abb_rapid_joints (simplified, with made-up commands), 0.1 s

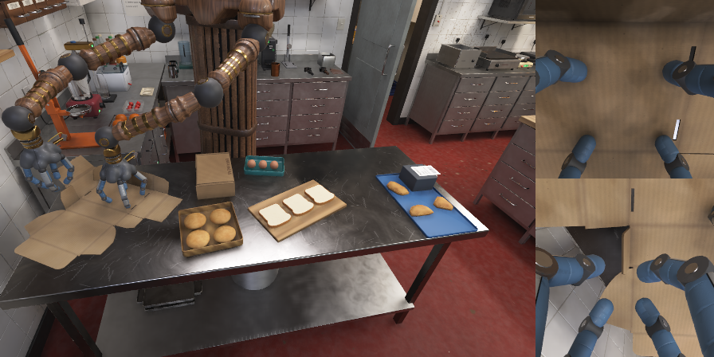R joints 35 75 -88 60 76 -90 -17, 823 -336 1011, -9 -4 -99, 74 66 -10, 54, tips 0 -42 179, 31 0 179, 0 31 180, -32 0 180. L joints -1 76 -106 62 84 -69 18, 706 -143 900, 0 -1 -100, -66 75 -1, 109, tips 0 65 179, 65 1 178, 0 -64 178, -65 1 178. Torso joints 476. Base. Camera 1481 673 1723, -78 -19 -59, -26 96 4
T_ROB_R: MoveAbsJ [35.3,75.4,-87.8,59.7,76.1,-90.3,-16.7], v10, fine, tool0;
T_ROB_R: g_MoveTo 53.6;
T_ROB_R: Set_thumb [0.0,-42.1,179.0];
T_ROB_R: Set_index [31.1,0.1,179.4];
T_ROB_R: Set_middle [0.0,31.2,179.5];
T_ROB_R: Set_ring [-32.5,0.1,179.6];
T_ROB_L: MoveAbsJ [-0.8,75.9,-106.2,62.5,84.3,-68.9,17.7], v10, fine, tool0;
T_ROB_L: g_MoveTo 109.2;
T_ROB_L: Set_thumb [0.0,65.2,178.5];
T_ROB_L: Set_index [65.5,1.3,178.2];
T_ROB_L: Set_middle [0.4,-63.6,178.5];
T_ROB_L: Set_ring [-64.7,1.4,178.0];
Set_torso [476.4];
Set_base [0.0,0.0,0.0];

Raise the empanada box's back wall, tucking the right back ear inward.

T_ROB_R: MoveAbsJ [32.9,74.5,-87.6,54.7,76.5,-90.7,-19.3], v200, fine, tool0;
T_ROB_R: g_MoveTo 40.2;
T_ROB_R: Set_thumb [0.0,-30.1,179.0];
T_ROB_R: Set_index [27.8,0.1,178.4];
T_ROB_R: Set_middle [0.0,27.9,178.5];
T_ROB_R: Set_ring [-28.2,0.1,178.6];
T_ROB_L: MoveAbsJ [-1.5,74.7,-106.8,60.7,84.0,-68.1,17.2], v100, fine, tool0;
T_ROB_L: g_MoveTo 111.0;
T_ROB_L: Set_thumb [0.0,64.1,179.5];
T_ROB_L: Set_index [63.6,-1.8,180.0];
T_ROB_L: Set_middle [-0.4,-65.4,179.7];
T_ROB_L: Set_ring [-65.6,-1.7,179.9];
Set_torso [474.8];
Set_base [-0.1,0.0,0.0];
